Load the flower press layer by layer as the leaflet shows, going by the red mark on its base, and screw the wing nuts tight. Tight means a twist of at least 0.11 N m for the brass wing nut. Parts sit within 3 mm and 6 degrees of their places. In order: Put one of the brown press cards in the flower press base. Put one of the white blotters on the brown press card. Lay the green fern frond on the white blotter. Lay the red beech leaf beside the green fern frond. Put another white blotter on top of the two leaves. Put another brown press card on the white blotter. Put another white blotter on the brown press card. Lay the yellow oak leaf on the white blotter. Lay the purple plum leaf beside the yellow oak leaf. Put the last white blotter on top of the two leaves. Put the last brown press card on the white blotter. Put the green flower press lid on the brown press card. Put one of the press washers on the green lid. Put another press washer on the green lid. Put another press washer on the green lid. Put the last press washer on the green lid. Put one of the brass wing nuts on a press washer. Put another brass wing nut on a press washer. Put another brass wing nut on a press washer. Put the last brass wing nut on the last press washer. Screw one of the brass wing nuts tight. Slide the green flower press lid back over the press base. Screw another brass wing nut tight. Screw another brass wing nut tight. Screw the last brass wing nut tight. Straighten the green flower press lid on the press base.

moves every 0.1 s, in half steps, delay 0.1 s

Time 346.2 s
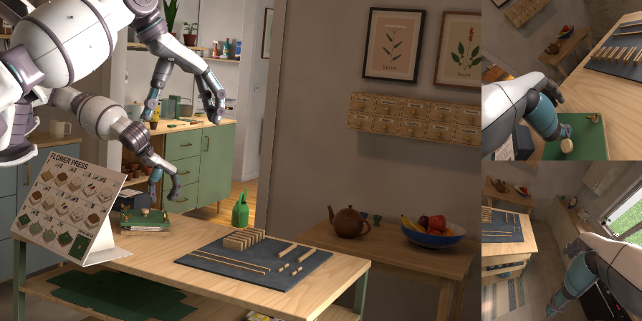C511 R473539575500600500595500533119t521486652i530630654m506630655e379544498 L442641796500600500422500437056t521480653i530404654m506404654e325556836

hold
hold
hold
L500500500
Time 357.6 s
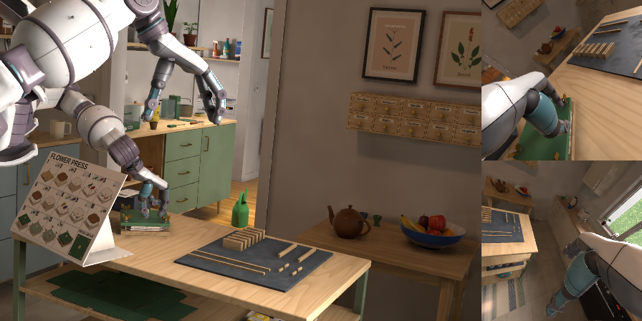C511 R472539575500600500595500533119t521486652i530630654m506630655e378544498 L436651777500600499420499440020t521470653i522415655m508446593e334559836

L506500516
L507500512
L507500510
L508500509
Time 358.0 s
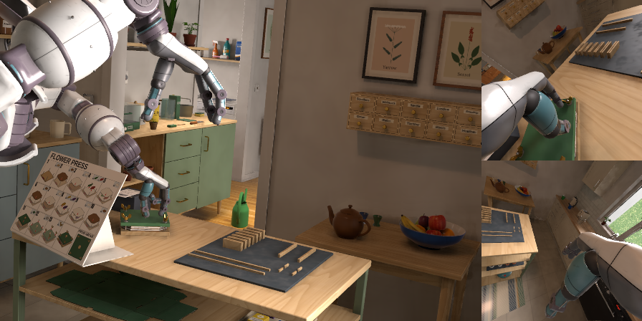C511 R473539575500600500595500533119t521486652i530630654m506630655e378544498 L437651780500600499420499440020t521470653i522414654m508446593e332558836

L508500507
L511500505
L511500505
L512500501
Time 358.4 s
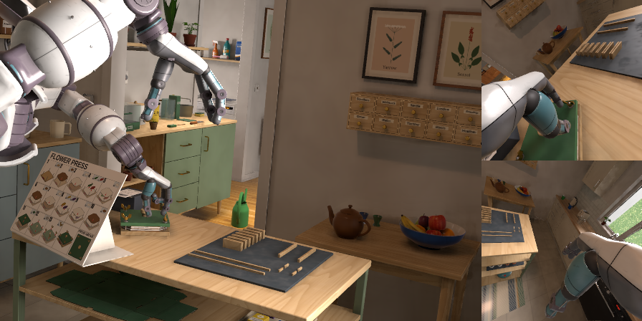C511 R472539575501600500595500533119t521486652i530630654m506630655e378544498 L439651781500600499420499440020t521470653i522414655m508446593e333558836

L515500500
L515502498i499498501
L516502494
L517500491
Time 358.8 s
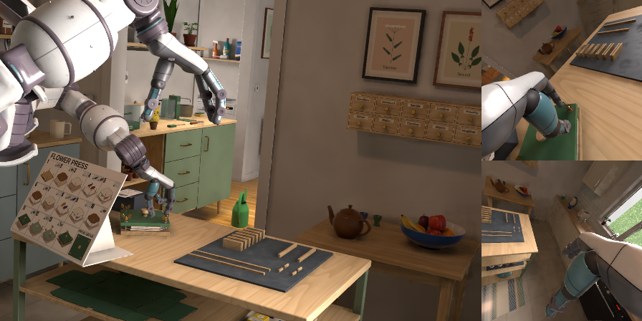C511 R472539575501600500595500533119t521486652i530630654m506630655e379544498 L441651781500600499420499440021t521470653i522413655m508446593e337558836

L517500486
L514500481e530494496
L511500476
L507500475i500501499
